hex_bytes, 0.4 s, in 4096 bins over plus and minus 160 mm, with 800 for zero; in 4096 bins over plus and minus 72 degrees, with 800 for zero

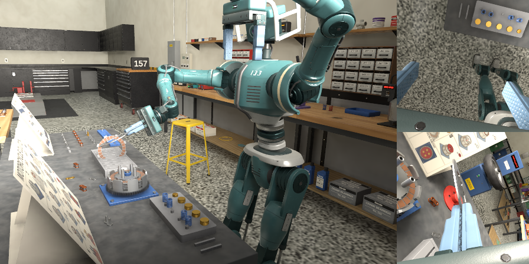R -260 277 1145, -72 32 -61, -42 -91 2, 1. L 103 -6 768, 0 100 0, -46 0 89, 110. Base. Camera 1355, 0 23 97, 100 -1 0

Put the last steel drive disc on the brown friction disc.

AE64C98C3780846660FF7800800800800800800000800800800
